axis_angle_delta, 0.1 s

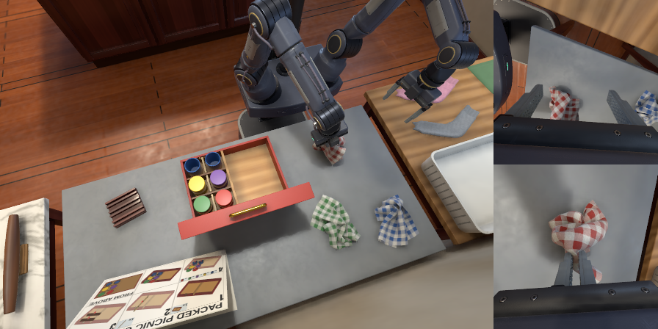R 442 -17 905, 0 31 -95, -4 95 31, 9. L 420 225 990, 0 -21 -98, 96 26 -5, 100. Base. Camera 759 -421 1730, -37 10 -93, 29 96 -2

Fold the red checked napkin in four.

right position: 0.0 -1.6 -1.4; rotation: 0.98 -0.19 0.00 1.8; gripper: 0.6
left position: 0.0 0.0 0.0
base: 0.0 0.0 0.0
